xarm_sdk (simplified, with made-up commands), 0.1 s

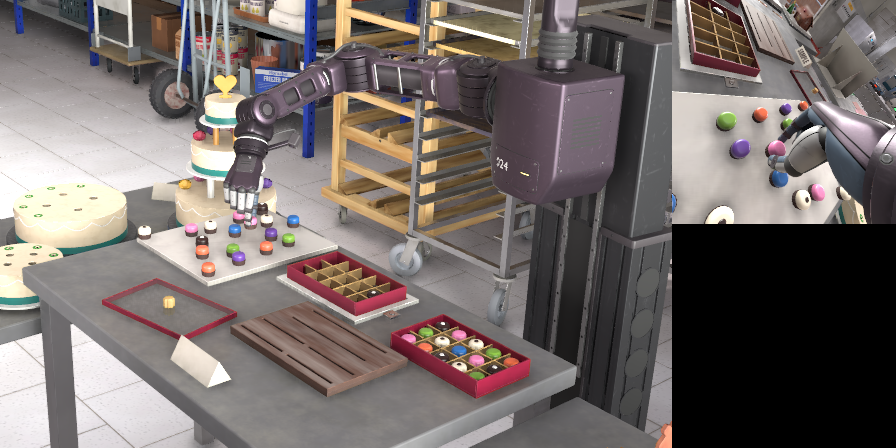R 470 -332 57, 0 0 -100, 67 75 0, 11, tips 13 21 104, 13 53 106, 6 37 60, -8 34 53, -18 34 48. Base. Camera 1372 1408 828, -49 -79 -37, -85 52 3
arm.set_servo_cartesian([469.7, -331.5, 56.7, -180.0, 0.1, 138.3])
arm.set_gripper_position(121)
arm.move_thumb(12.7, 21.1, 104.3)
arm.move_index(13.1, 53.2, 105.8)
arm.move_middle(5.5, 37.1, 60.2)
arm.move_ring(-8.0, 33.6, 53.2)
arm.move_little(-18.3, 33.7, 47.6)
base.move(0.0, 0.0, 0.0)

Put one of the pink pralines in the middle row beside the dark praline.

arm.set_servo_cartesian([465.9, -311.8, 70.2, -180.0, 0.2, 138.3])
arm.set_gripper_position(0)
arm.move_thumb(13.3, 24.5, 103.7)
arm.move_index(13.5, 50.0, 104.1)
arm.move_middle(5.5, 37.0, 60.0)
arm.move_little(-18.1, 33.7, 47.5)
